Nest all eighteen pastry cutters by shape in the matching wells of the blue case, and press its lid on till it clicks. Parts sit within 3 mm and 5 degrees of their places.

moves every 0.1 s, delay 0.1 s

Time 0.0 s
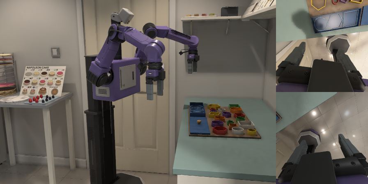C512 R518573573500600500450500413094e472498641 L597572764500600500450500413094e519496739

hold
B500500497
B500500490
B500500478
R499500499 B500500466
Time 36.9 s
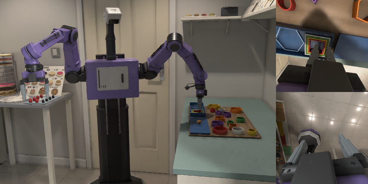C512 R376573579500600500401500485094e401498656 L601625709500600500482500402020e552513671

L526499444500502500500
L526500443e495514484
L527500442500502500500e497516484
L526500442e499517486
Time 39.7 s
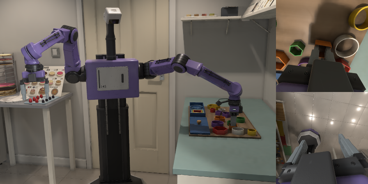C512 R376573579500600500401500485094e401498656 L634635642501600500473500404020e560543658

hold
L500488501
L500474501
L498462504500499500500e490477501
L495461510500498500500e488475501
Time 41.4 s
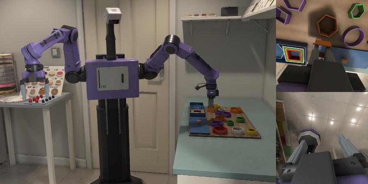C512 R376573579500600500401500485094e401498656 L611620688501600499481500402020e547515665

L474503556e509490515
L476507553501498500500e513494515
L481511542e515498513
L486513529500499500500e515501510
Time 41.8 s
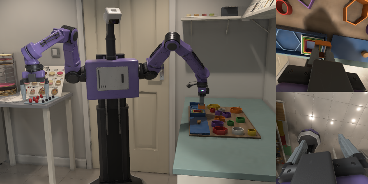C512 R376573579500600500401500485094e401498656 L601621708501600500482500402020e549512670

L493511515e510502506
Le505502502
hold
hold
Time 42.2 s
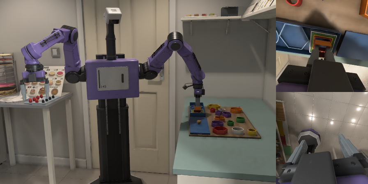C512 R376573579500600500401500485094e401499656 L597625716501600499483499401020e553512673

L499503500501499501500
L499508500
L500514500
L501516500
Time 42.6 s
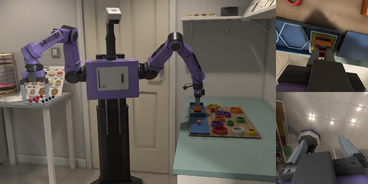C512 R376573579500600500401500485094e401498656 L597626716500600500484500401020e554513673

L500517500
L500517500
L500514499
L500509500
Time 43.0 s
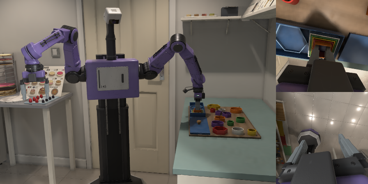C512 R376573579500600500401500485094e401498656 L597632716500600500484500401020e558515674

L500504500
hold
L500500500
hold
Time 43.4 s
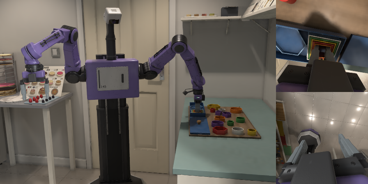C512 R376573579500600500401500485094e401498656 L597634716500600500484500401020e560516675

hold
L500500500500500500490
L500500500500500500490
L500500500500500500503
hold
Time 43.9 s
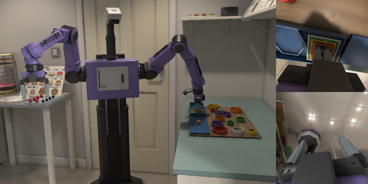C512 R376573579500600500401500485094e401498656 L597634716500600500484500401010e560516675

L500492500
L500478500
L502469500500501501500
L506471500500502502500
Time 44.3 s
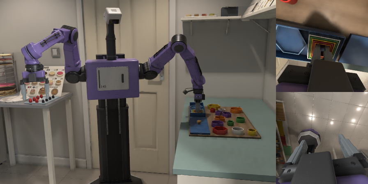C512 R376573579500600500401500485094e401498656 L597632716500600500484500401013e558515675

L516480499502505505500e498505493
L529488498504509509500e512516493
L540494498506513512493e523525496
L545498498506515513500e530528503
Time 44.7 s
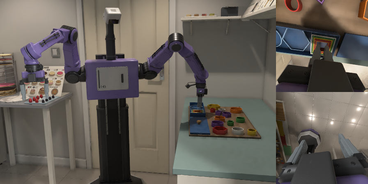C512 R376573579500600500401500485094e401498656 L602623715495600502479501402013e556515672

L547500498506516513500e533530508
L547500497506516513500e534531512
L547500497506515513500e535532516
L547500496506515513500e535534521
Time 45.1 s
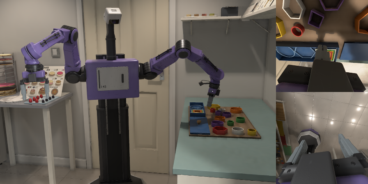C512 R376573579500600500401500485094e401498656 L618623715480597511461503408002e567525675

L543502497505514512500e532535523
L536505498505512510500
L524505499503508506500
L512503499
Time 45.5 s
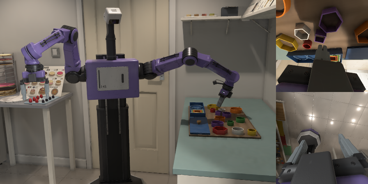C512 R376573579500600500401500485094e401499656 L633623715467592522445500416002e578537683

L504501499500502500500
hold
hold
L500500500
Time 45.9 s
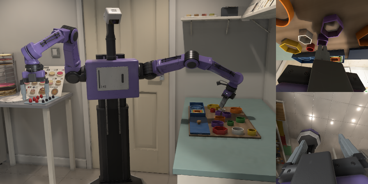C512 R376573579500600500401500485094e401499656 L636624715466591525442500419002e580540685

L498500502
L493501505
L490502507
L489505507
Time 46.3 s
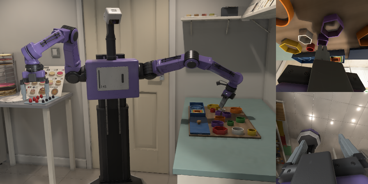C512 R376573579500600500401500485094e401499656 L636624715466591525442500419002e580540685

L492509505500501500500
L496514503
L499516501
L500516501
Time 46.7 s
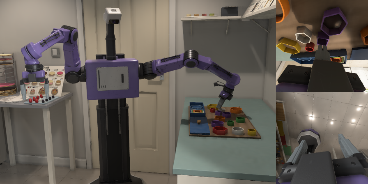C512 R376573579500600500401500485094e401499656 L633627717466591525441500419002e579539683

L500513500
L500509501
L500505500
hold
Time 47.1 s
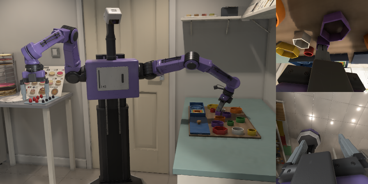C512 R376573579500600500401500485094e401499656 L633632717466591525441500419002e580542684

L500501499500500500514
L500501500
hold
L500501500
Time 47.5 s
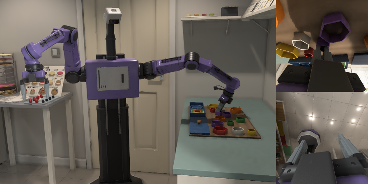C512 R376573579500600500401500485094e401499656 L633633717466591525441500419012e580542684

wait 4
L500487500
L499473500
L496461500500498500500
L488462500500495500500e488477493
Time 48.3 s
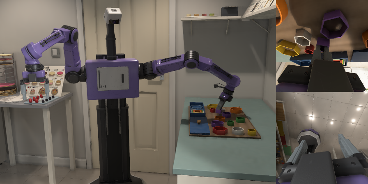C512 R376573579500600500401500485094e401499656 L633627717466591525441500419012e580540684

L474471500500490500500e483476488
L459482500500485500500e479476483
L446492500500481501500
L439498500500479501500
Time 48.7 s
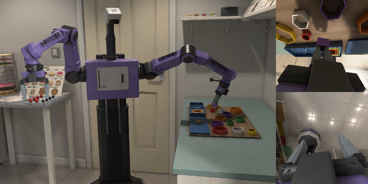C512 R376573579500600500401500485094e401499656 L623618717464591520452501412012e574531680

L438503501500479501500
L442506500500480500500e478484487
L454511500501483501500
L468513500501487501500
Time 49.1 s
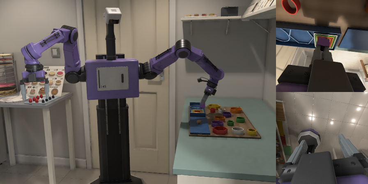C512 R376573579500600500401500485094e401498656 L602619716460591511475500403012e565523674

L483511500
hold
hold
hold
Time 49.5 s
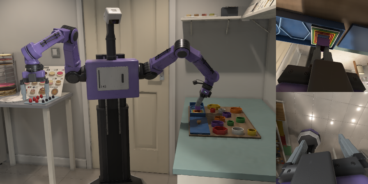C512 R376573579500600500401500485094e401498656 L596622716459591508483501401012e563523672

hold
L499504500
L499509500
L499514500
L500516500
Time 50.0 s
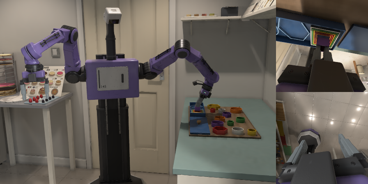C512 R376573579500600500401500485094e401498656 L596624716458591508483501401012e564523673

L500517500
L500517500
L500514500
L500510500
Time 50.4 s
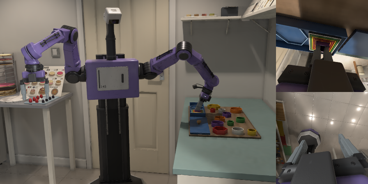C512 R376573579500600500401500485094e401498656 L596630716458591508483501401012e566526673

hold
hold
L500500500
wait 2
L500500500499500500494
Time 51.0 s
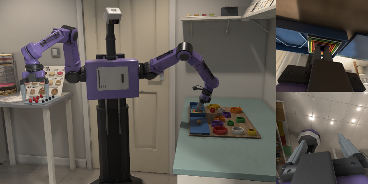C512 R376573579500600500401500485094e401498656 L596632716458591508483501401012e568527674

hold
hold
L500500500500500500506
L500492500
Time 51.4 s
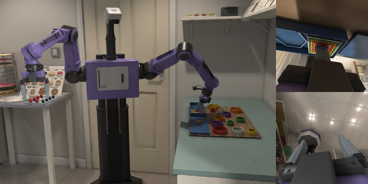C512 R376573579500600500401500485094e401498656 L596632716458591507483500401002e568527674

L500478500e490491495
L502472501500500499500
L505480503500500497500
L515492509499499493500
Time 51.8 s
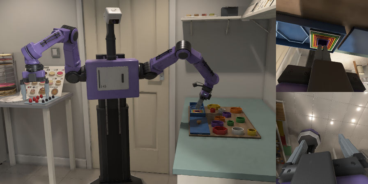C512 R376573579500600500401500485094e401498656 L596625716459591507483500401004e565525673

L530499516498500489500
L544500522496500485539
L552500526496500482500e517503520
L553500528496500480500e517504521
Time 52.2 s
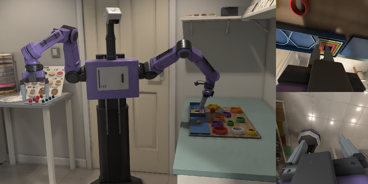C512 R376573579500600500401500485094e401498656 L607624722472596505483500401031e567523676

L552500527496500480500e516504521
L545501523497500482500
L536504518498500486500
L523505512499500490500
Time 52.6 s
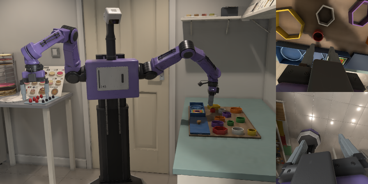C512 R376573579500600500401500485094e401498656 L624624731494600501484500401043e573525684

L512504506
hold
hold
hold
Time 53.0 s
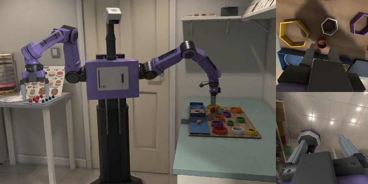C512 R376573579500600500401500485094e401498656 L628626734500600500484500401043e575525687

hold
L500510500
L500519500
L500525500
L500522501499500500500
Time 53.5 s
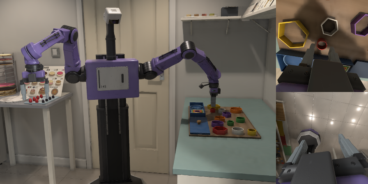C512 R376573579500600500401500485094e401498656 L628628734500600500484500401043e576527688

L500516500
L500510500
L500505500
L500503500500500500484
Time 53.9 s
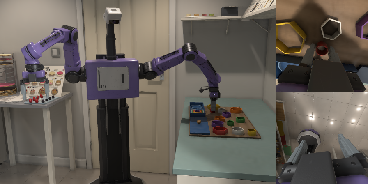C512 R376573579500600500401500485094e401498656 L628635734500600499484499401043e578529690

L500502500
hold
hold
hold
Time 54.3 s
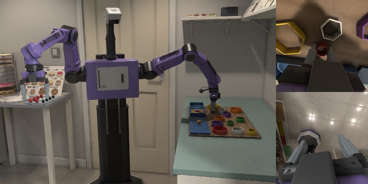C512 R376573579500600500401500485094e401498656 L628635734500600500484500401034e578530690

L500502500500500500491
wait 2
L500488500
L499474501e491489492
L497461504
L493461509
L484471521
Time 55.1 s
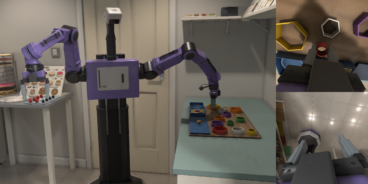C512 R376573579500600500401500485094e401498656 L628629734500600500484500401034e576527688

L476483534
L468493546
L464498551e505497516
L463502551e508502518
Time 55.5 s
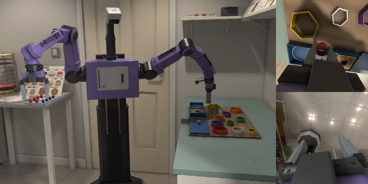C512 R376573579500600500401500485094e401498656 L621621744500600499484499401034e574521690

L465506548
L472511538
L480514527
L490511514
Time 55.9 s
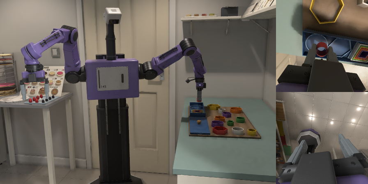C512 R376573579500600500401500485094e401498656 L608622760500600499484499401034e576522697

L496505506
hold
hold
hold
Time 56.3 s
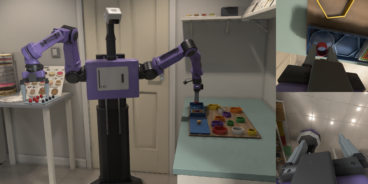C512 R376573579500600500401500485094e401498656 L605625764500600499484499401034e578524700

L500504500
L501509500
L501514500
L501516500
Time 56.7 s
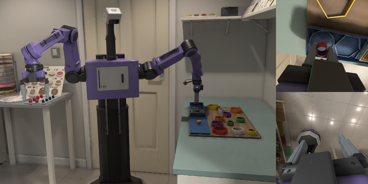C512 R376573579500600500401500485094e401498656 L605627764500600499484499401034e578524700

L500517500
L499517500
L500513500
L500509500
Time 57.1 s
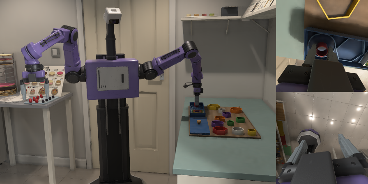C512 R376573579500600500401500485094e401498656 L605633764500600499484499401034e580526702

L500505500
hold
hold
hold
L500500500500500501510
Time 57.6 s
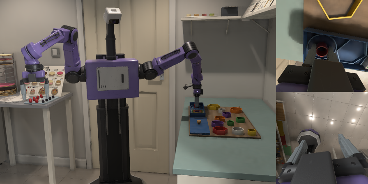C512 R376573579500600500401500485094e401498656 L605634764500600500484500401034e581527703

L500500500500500501505
hold
hold
L500492500
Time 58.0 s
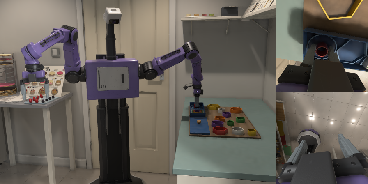C512 R376573579500600500401500485094e401498656 L605635764499600500484499401039e581528703

L500478500
L500470498500501499500
L501472494500502498500e490487487
L504481482499504498500e489489484
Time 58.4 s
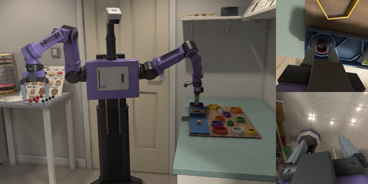C512 R376573579500600500401500485094e401498656 L605629764500600500484500401039e579525701

L510488467499504498500
L514494452499504498513
L517497443499504497500
L517499439499504497500e481491472
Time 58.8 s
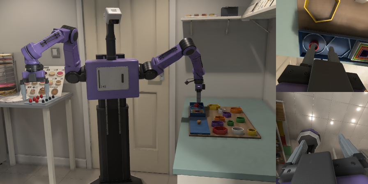C512 R376573579500600500401500485094e401498656 L608624754503600499479499402052e574521694

L518500438498504497500e481494473
L518500438498504498500e482496474
L518500438498504498500e482497476
L518499438499504497500e482498477
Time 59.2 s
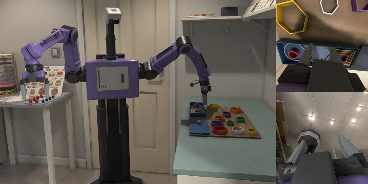C512 R376573579500600500401500485094e401499656 L615623733506600498474499403052e568518684

L518500438499504497500e483500478
L518500437499504497500e485502480
L518500438498504497500e487505481
L518500438498504497500
